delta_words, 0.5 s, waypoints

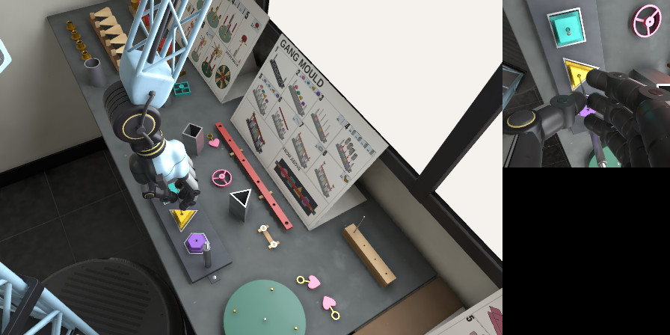R -126 777 465, 17 98 1, 95 -17 27, 0, tips 0 -12 176, 30 8 177, 0 11 179, -30 8 177. Camera 905, 5 82 57, 100 -6 0

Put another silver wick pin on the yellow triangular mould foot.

R right 1 up 18 open 12t500493500i500508500m500507500r500507500
